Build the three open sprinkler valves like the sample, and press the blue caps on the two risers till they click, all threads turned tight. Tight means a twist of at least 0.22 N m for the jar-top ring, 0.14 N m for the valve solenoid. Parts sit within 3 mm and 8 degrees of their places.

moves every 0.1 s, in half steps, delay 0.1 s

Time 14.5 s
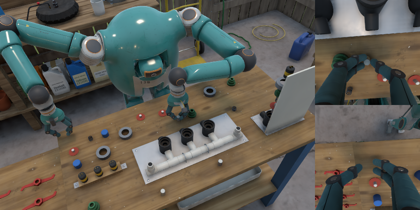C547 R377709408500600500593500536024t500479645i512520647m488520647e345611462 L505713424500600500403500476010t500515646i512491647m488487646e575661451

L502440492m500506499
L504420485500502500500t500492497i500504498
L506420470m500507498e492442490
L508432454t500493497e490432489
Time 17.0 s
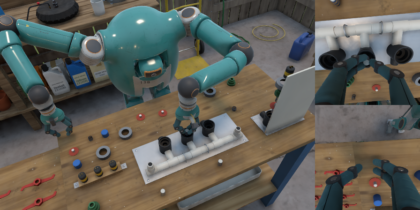C547 R377709408500600500593500536024t500479645i512520647m488520647e345611462 L513702395500600500403500476005t500512645i512492646m488488647e568650445

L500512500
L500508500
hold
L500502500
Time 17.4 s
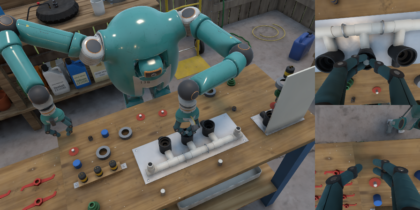C547 R377709408500600500593500536024t500479645i512520647m488520647e345611462 L513704395500600500403499476005t500512645i512491646m488488647e568651445

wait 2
R503486495 Lt500493497i500503499m500508497
R510474486 Lt500498499i500501499m500503499
R524474463 Lt500501500i500499500m500499500
R541482438 L500500500t500502500i500498500m500498500
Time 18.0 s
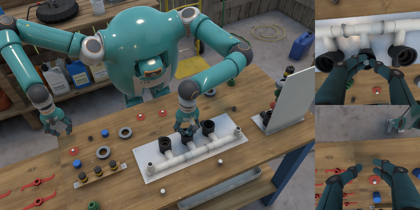C547 R378706405500600500593500536024t500479645i512520647m488520647e345612460 L513704395500600500403499476006t500512645i512491646m488487647e568651445

R548498428 L501498498t500504500i500497500m500497500
R544512433 L501494498t500505500i500495500m500495500
R528522456498500499500 L500486500t500510500i500489500m500491500
R514526479 L503482503t500510500m500493500
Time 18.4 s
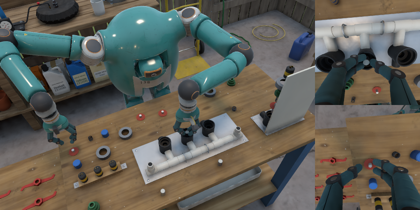C547 R388706391500600500593500536024t500479645i512520647m488520647e345619444 L513703395500600500403500476013t500515645i512488646m488483647e568650445

R504520493 L523484506t500506500i500494500m500497500
R502510499 L541490509t500501500
L533498509m500502500
Lt500498500
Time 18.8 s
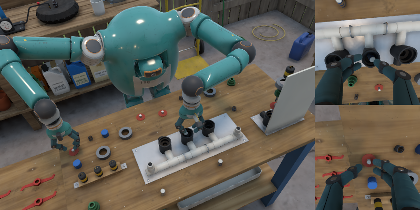C547 R389710389500600500593500536024t500479645i512520647m488520647e345621442 L518700396500600499403499476026t500523645i512480646m488479647e573649448

L500502500m500501500
hold
L500502500
hold
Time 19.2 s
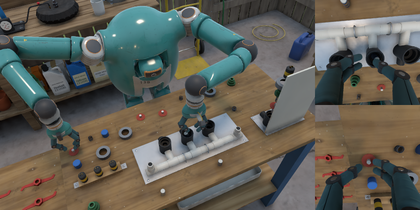C547 R389710390500600500593500536024t500479645i512520647m488520647e345620442 L519700397500600500403499476024t500521645i512480646m488480647e573649448

hold
hold
R500512500t500501500i500499500m500499500 L496508501
R499522502t500504499i500496499m500496499 L494514500
R499524502t500503500i500496500m500496500 L498514501
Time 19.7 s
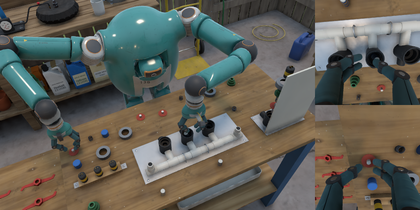C547 R389712390500600500593500536022t500480645i512519647m488519647e346621442 L518702397500600500403500476024t500521645i512480646m488480647e573650448

R500520500t500502499i500498499m500498499 L502510501
R500516500t500505499i500496499m500496499 L504506499
R500512500t500501500i500499500m500499500 L506506500
Rt500504499i500497499m500497499 L506506500
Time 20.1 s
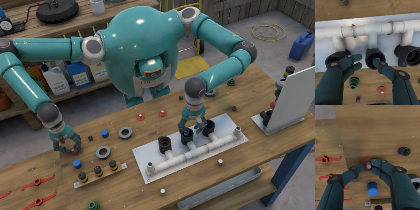C547 R389716390500600500593500536014t500485644i512515646m488515646e346622440 L519703397499600500403499476024t500521645i512480646m488480647e573651449

Rt500499501i500500501m500500501 L504508501t500500501
Rt500502500i500499500m500499500 L502510501
Rt500499501i500500501m500500501 L500512500
hold
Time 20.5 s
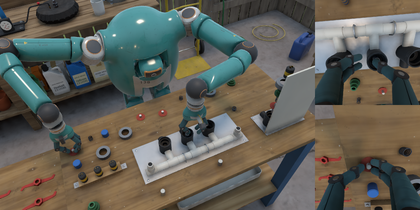C547 R389716390500600500593500536013t500485645i512515646m488515646e346622440 L519705397499600499403499476023t500520645i512480646m488480647e574652449

L500508500
Lt500502501
Rt500499500
hold
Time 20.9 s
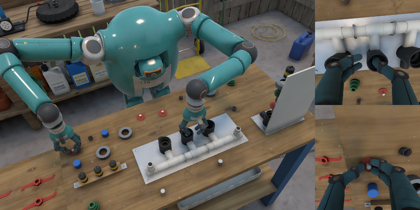C547 R389716390500600500593500536013t500484645i512515647m488515647e346622440 L519705397499600499403499477023t500520646i512480646m488480647e574652449

Lt500503500
hold
L499506502
L497506503
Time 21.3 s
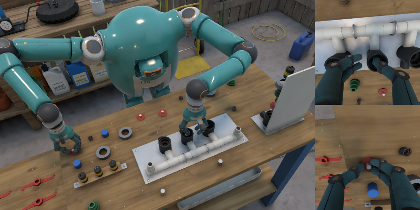C547 R389716390500600500593500536014t500484645i512515647m488515647e346622440 L520705397499600499403499476024t500521645i512480646m488480647e574652449

L497504505t500502501
L497504505502500499500
L497504505t500503502
L497506505
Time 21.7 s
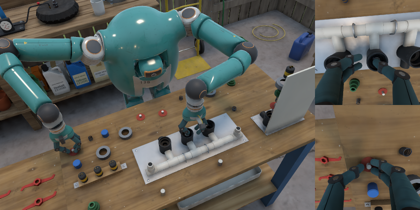C547 R389716390500600500593500536014t500484645i512515647m488515647e346622440 L519705397500600500403500476024t500521645i512480646m488480647e574652449

hold
L499506504
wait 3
Rt500504500i500496500m500496500 L499498502
R500502500i500495500m500495500 L499488502
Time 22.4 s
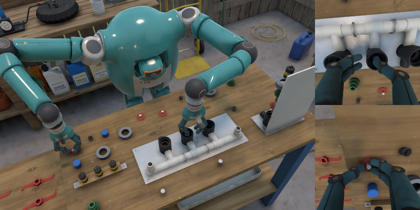C547 R389716390500600500593500536014t500484645i512515647m488515647e346622440 L519705398499600500403499476025t500522646i512480646m488480647e574652449

Rt500504500i500495500m500495500 L500478500t500501500
R500498500t500505500i500495500m500495500 L503472503t500498499
R500484500i500495500m500495500 L519474513
R502464501t500505500i500495500m500494500 L541480525
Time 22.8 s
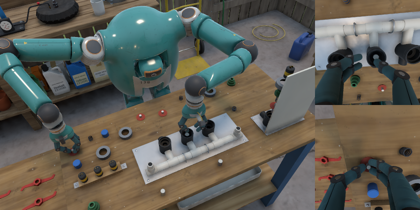C547 R389715390500600500593500536004t500489645i512509647m488510647e346622441 L519700398500600500403500476025t500523646i512480646m488480647e575649450

R512436501t500502499i500498499m500498499 L571486543
R526416503t500505497i500496497m500496497 L592490557
R550418505t500508495i500494496m500494496 L605496565500500500500
R575434505t500509496i500493497m500493497 L609500566
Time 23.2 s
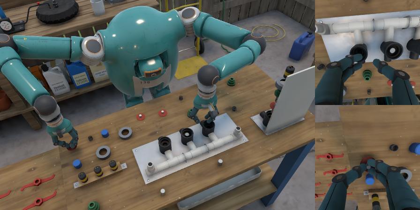C547 R393701390500600499593500536001t500490645i512508646m488508647e346619443 L536697409500600500403500476024t500521646i512480646m488480647e590648465

R600458506m500493497 L607502565501500498500
R616478506 L605502565e555478607
R624492508 L605510565
R628498509e566552389 L600520561500500500500
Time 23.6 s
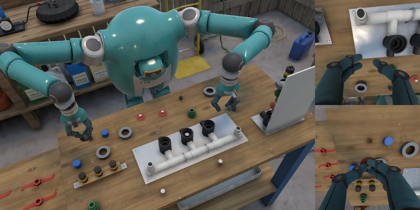C547 R415692391500600500593500536000t500491645i512507646m488507646e352629425 L559698423500600500403500476024t500521646i512480646m488480647e602644488

R630500507e584546392 L578536549
R628500507e601540398 L555546533
R626502508e608536411 L531546516
R628502509501500498500e617530423 L513536507
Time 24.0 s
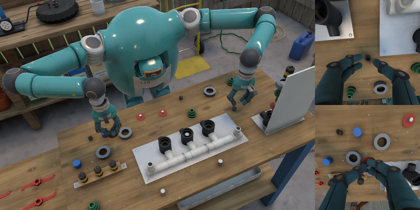C547 R443692393499600500593501536000t500491645i512507646m488507646e373638403 L575706433500600500403500476024t500521646i512480646m488480647e605644502

R628500509e622524437 L503522503
R628498509e627516451 L500508500
R628502509e628512463
R626502508
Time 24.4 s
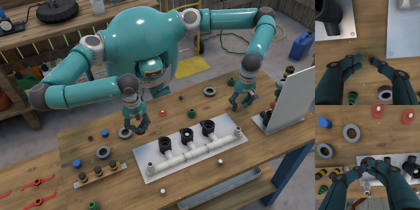C547 R471692395499600500593501536000t500491645i512507646m488507646e401642391 L576710434500600500403500476024t500521646i512480646m488480647e606645502

R626500508
R624502510501500498500
R607506509
R587508506
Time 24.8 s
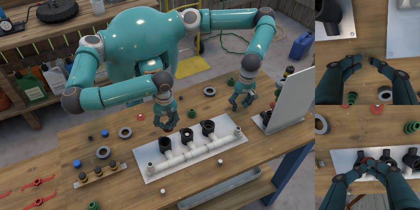C547 R498693397499600500593500536000t500491645i512507646m488507646e427644390 L576710434500600500403500476024t500521646i512480646m488480647e606645502

R561512504
R535516501
R515516500
R504514501
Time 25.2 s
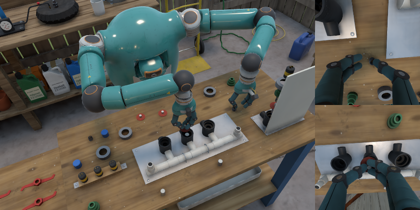C547 R510696397500600500593500536000t500491645i512507646m488507646e436645392 L576710434500600500403500476024t500521646i512480646m488480647e606645502

R500510500
R500508500
hold
hold
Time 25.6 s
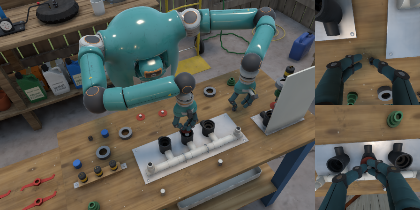C547 R510698397500600500593500536000t500491645i512507646m488507646e436646392 L576710434500600500403500476024t500521646i512480646m488480647e606645502

hold
R504502493501500498500 L488502505t500497499i500501500m500502500
R505504487503500497500 L476504512t500494498i500504499m500504499
R504510493 L476502512t500499500i500501500m500501500
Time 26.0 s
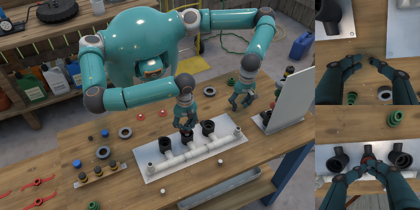C547 R511698396501600500593499536000t500491645i512507646m488507646e436647392 L574710434500600500403500476023t500520645i512480646m488481647e606645502

R501512498e498500499 L483502510
R500516500 L492512506
R500514500 L498522501
R500516500 L500524500
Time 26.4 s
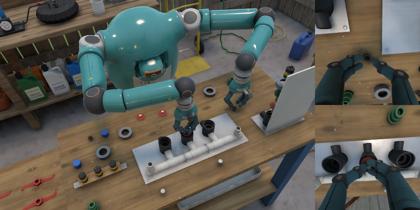C547 R511701396502600501593498536000t500491645i512507646m488507646e436648392 L571712436500600500403500476021t500520645i512482646m488482646e606646502

R500512500 L501520498
R500510500 L501516498
R500506500 L500512500
R500504500
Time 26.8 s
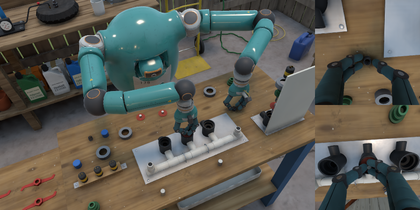C547 R511703396502600501593498536000t500491645i512506646m488507646e436649392 L571716436500600500403500476021t500520645i512481646m488482646e606648501

L500502500
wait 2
Rm500494498 L500502500t500496500i500503500m500504500
R500500500t500503498i500499499m500499499 Lt500495500i500504500m500505500
Rt500494500i500508500m500507500 Lt500495500i500504500
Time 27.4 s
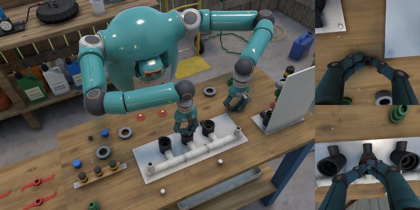C547 R511703396502600501593498536000t500491645i512506646m488507646e436649392 L571717436500600500403500476019t500518645i512482646m488483647e606648501

R500498500t500489501i500513501m500512501 L500498500t500495500i500504500m500505500
R500484500t500488501i500514501m500512501 L500482500t500495500i500504500m500505500
R499468498i500512501m500511501 L498462499t500500499i500505500m500501500
R493464488i500505500m500504500 L489430493t500497499i500501500m500502499
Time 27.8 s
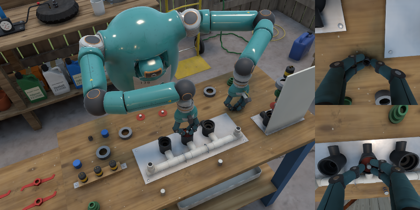C547 R511701396502600501593498536020t500481645i512518647m488518647e436647392 L571714436500600500403500476011t500514646i512486647m488487647e606646502

R485468471i500501500 L477408484t500494497i500503498m500505498e493466478
R469478438 L458410470t500490496i500504497m500507497
R452490407 L437428455t500493497i500504498m500505498
R441500385499500502500t500501500i500499500 L415456438t500493498i500505499m500506498
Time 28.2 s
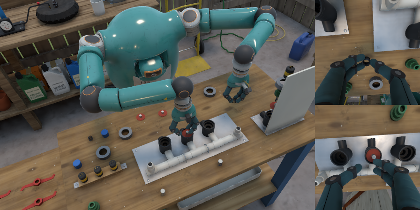C547 R506695386502600501593498536025t500478646i512521647m488521647e430645391 L564696431500600500403500476009t500513645i512486646m488487647e603642492

R439500379 L399476428i500505499
R436500380498500501500 L392492424
R438500382e486490498 L388498421
R447504395498500501500 L390500424t500493497i500506498
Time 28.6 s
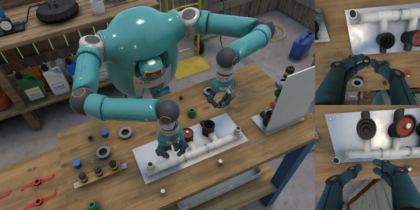C547 R492695360501600501593499536024t500479645i512520647m488521647e424644390 L542692415500600500403500476009t500513645i512486647m488487647e591644466

R455510412 L392502424499500502500t500492497m500507498
R469534438 L404506433t500491496i500507497m500508497
R480552460 L420508444
R491554481 L446512461
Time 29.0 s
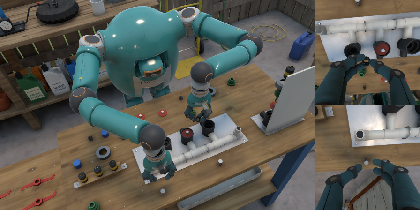C547 R484700343500600501593499536024t500479645i512520647m488521647e426647390 L520692400500600500403500476009t500513645i512487646m488487647e573645448

R498540493 L469516477
R501522498 L486516490
R502508501 L497516497
L500512500
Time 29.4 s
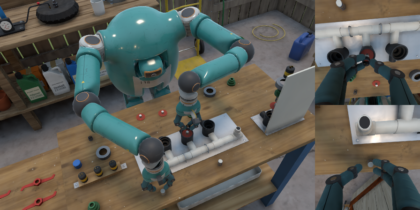C547 R483707341500600500593500536024t500479645i512520647m488521647e426650390 L513696395500600500403500476009t500513645i512487646m488487647e568647445

R500502500 L499506502
L500502500
hold
hold
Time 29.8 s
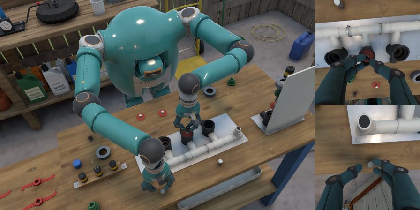C547 R483708341500600500593500536024t500479645i512520647m488521647e426650390 L513697395500600500403500476009t500513645i512487646m488487647e569648445

hold
R509502498t500501500i500499500m500499500 L498510501502500499500
R514506493t500505499i500496499m500496499 L497520503504500499500
R512512495t500501500i500499500m500499500 L498524501
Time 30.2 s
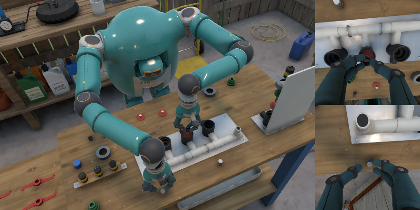C547 R484708341500600500593500536022t500480645i512519646m488520647e429650391 L513699395501600501403501476009t500513645i512487646m488487647e568649445

R505516497t500504499i500497499m500496499 L500520500
R500520500t500500501i500498500m500498500 L500516500
R498518499t500502500 L500514500
R500514500t500506498i500496499m500496499 L500512500
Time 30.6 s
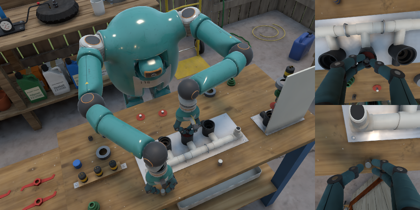C547 R485712340500600500593500536017t500483645i512517646m488517646e429652391 L513703395500600502403501476009t500513645i512487646m488487647e568651445

R500510500t500499500i500500501m500500501 L500508500
R500506500t500499501
Rt500497501m500501501
hold
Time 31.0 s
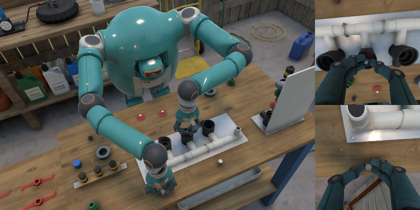C547 R485714340500600500593500536017t500483645i512517647m488517647e430653391 L513703395500600501403501476009t500513645i512487646m488488646e568651445

hold
Rt500505500i500494500m500494500 Lt500495498i500503499m500504498
R500502500 L500502500t500499500i500500501m500500501
Ri500494499 Lt500501500i500498500m500498500
Rt500499500i500494499m500499499 L500500500t500503500i500497500m500497500
Rt500499500i500494500 L502486501t500504500i500496500m500496500
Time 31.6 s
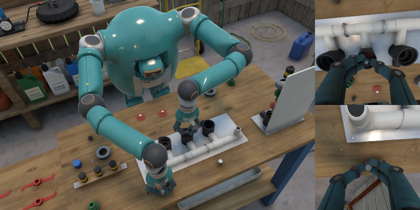C547 R485714340500600500593500536009t500486646i512511647m488513647e429653391 L513703395500600501403501476011t500514646i512486646m488486647e568651445

R501496498 L502472499t500507500i500493500m500493500
R500482500t500505498i500500499m500496499 L506466493
R501466502t500509497i500499498m500494499 L512470485t500503500i500497501m500497500
R501442511t500510497i500498498 L530478464
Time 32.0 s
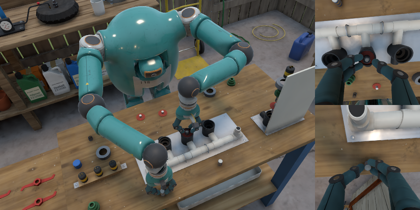C547 R485711340500600500593500536009t500485646i512509647m488513646e429652391 L514698394500600501403501476023t500521646i512480646m488480647e568648445

R502422523t500508497m500494498e482454497 L550486443
R503420544i500496498m500493497 L565494424
R504434565i500495498m500492497 L571502417498500501500
R505456590 L569518419
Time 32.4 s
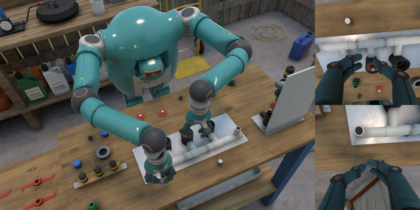C547 R485696348500600500593500536007t500487645i512510646m488513647e423643390 L526695381500600502403501476024t500521646i512480647m488480647e564646443

R507472607t500508497i500494498m500491497 L565530426496500501500
R507490616t500509496i500494497e465494499 L548544444
R507500614e480496499 L531552463
R507506599502500501500e488500499 L515548481
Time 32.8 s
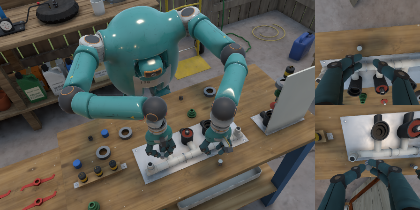C547 R487691371500600499593500536006t500487645i512509646m488513647e415642390 L538702367499600501403500476024t500521646i512480647m488480647e556649439

R506510580 L506534493
R504512555 L501518496
R504514532 L498508499
R503518513
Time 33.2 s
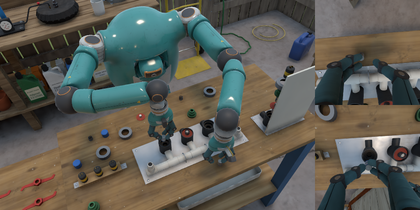C547 R488693386500600499593500536006t500488645i512509646m488513647e414643390 L540708366500600500403500476024t500521646i512480647m488480647e556651439

R501516504 L500502500
R500512500
hold
R500504500
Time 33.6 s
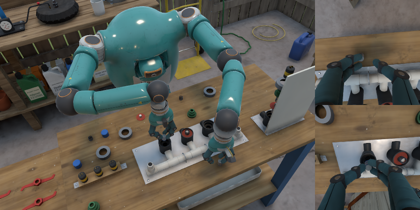C547 R488696387500600500593500536006t500488645i512509646m488513647e414644390 L539708366500600500403500476024t500521646i512480647m488480647e556651439

hold
Ri500495498m500490496
hold
hold
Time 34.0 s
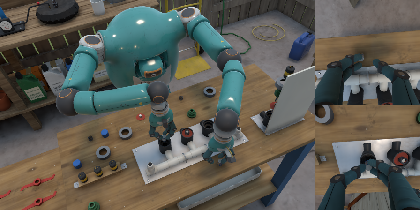C547 R488696387500600500593500536006t500488645i512509646m488513647e414644390 L539709366500600500403500476024t500521646i512480647m488480647e556651439

R500510500499500496500 L512502503t500498499i500502499m500502499
R500520500498500491500 L521502508t500495499i500505499m500504499
R500524500498500493500 L521502508t500498500i500502500m500501500
R500520500 L514502504t500496499i500503499m500503499
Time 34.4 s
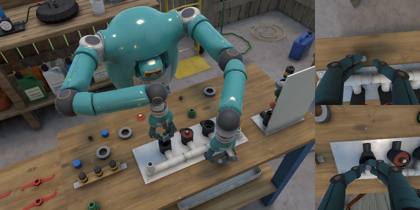C547 R488699387504600499593497536006t500488645i512509646m488513647e412647390 L542709367500600500403500476019t500518645i512482646m488482646e559652440

R500518500 L508508502t500500501i500501501m500501501
R500516500 L504514501t500498499i500502499m500502499
R500514500 L500518500t500501501i500500501m500500501
R500508500 L500518500
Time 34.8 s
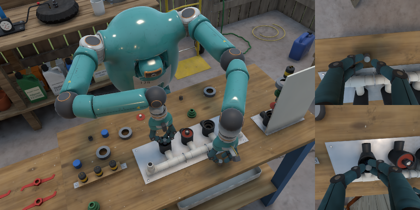C547 R488702387504600499593497536006t500488645i512509646m488513647e411649390 L544711367500600500403500476016t500517645i512484646m488484646e559653440

R500504500 L500514500
L500508500
L500504500
hold
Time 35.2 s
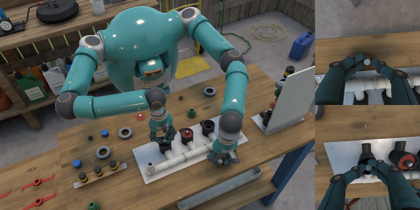C547 R488703387504600499593497536006t500488645i512509646m488513647e411649390 L544714367500600500403500476018t500518646i512483647m488483647e559654440

hold
hold
Rt500504498i500498499m500495498 L500500500t500495500i500506500m500506500
Rt500499500i500499500m500499500 L500502500
Rt500499500i500502500m500502500 Lt500494500i500506500
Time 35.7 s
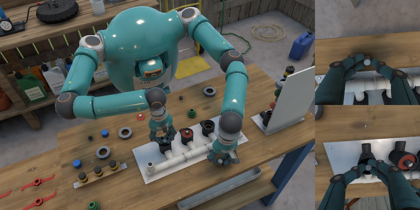C547 R488703387504600499593497536007t500487645i512509646m488513647e411649390 L544714367500600500403500476011t500515646i512487647m488486647e559654440

R500498500t500498500i500503500m500503500 Lt500494500i500507500m500506500
R500496500t500497500i500505500m500504500 L500500500t500498499i500502499m500502499
R500494500t500493500i500509500m500507500 L500496500t500495498i500504498m500505498
R500488500t500494500i500509500 L500482500t500492495i500507496m500507496
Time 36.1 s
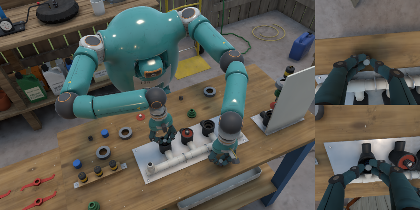C547 R488703387504600499593497536015t500483645i512513646m488517647e411648390 L544714367500600500403500476008t500514646i512489647m488488647e559654440

R502484501499500502500t500496500m500504499 L499462502t500489495i500508496m500508496
R521486508501500504500 L499434512m500508497
R540492515502500507500i500501501 L497414526
R530496512502500507500 L494418548
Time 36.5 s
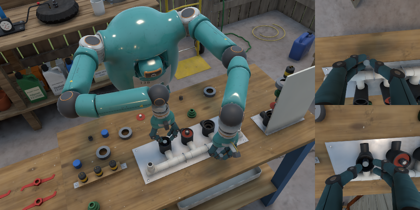C547 R492700389501600499593499536024t500479645i512520646m488520646e417647389 L543700370500600500403500476007t500513645i512490646m488488647e563648442

R511502505 L488436571m500508497
L481460594
Rm500499500 L480480608502500499500
L484498608
